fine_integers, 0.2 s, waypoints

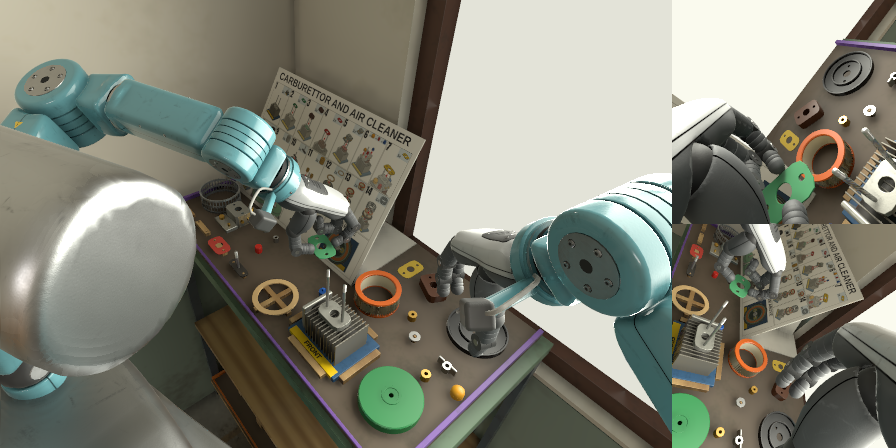R 403 -244 265, 0 0 -100, 76 65 0, 62, tips 15 9 125, 21 85 126, 4 86 125. L 487 -14 171, 1 1 -100, -83 56 0, 16, tips 17 -25 107, 18 -67 108, 6 -44 65. Base. Camera 86 -267 620, 66 38 -64, 53 -85 4
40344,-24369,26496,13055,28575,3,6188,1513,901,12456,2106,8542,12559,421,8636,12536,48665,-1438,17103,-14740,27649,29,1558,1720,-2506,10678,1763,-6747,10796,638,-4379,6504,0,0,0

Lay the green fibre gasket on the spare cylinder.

40344,-24369,26482,13087,28568,-17,6402,1523,726,12449,2102,8610,12555,416,8610,12532,46261,-5081,17150,-16699,26539,-112,71,1779,-2746,10531,1767,-6389,10670,635,-4380,6580,1,9,3
